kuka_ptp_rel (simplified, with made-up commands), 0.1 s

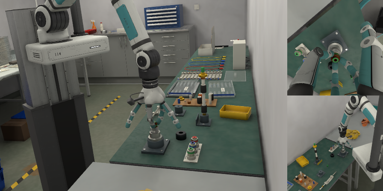R joints -13 52 105 1 23 -112, 546 119 107, 0 1 -100, -57 82 1, 21, tips 0 -18 145, 97 -32 141, 11 16 146, -11 15 145, -99 -32 140. Torso joints 861. Base. Camera 1319 -557 553, -73 61 -31, 66 75 -9

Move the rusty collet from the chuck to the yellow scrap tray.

PTP_REL {A1 -0.05, A2 -1.24, A3 0.46, A4 -0.03, A5 0.77, A6 0.08}
GRIP(6.2)
SET_little({little_x -1.3, little_y -0.7, little_z -1.2})
